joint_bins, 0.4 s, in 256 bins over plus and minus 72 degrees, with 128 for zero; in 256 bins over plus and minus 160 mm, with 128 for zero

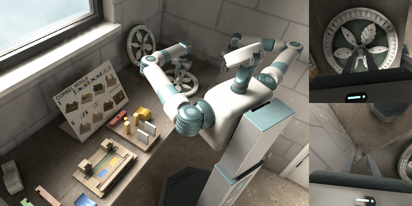R joints 106 78 -110 114 -89 84 -127, 485 -483 87, 0 0 -100, 30 96 0, 41. L joints 88 -4 -94 74 89 -85 -166, 600 -149 55, 0 0 -100, -90 -43 0, 32. Torso joints 693. Base. Camera -373 756 1116, 57 -42 -71, -53 -84 7

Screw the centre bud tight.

129 128 129 128 129 129 128 82 129 128 128 128 129 128 214 95 123 128 128 128
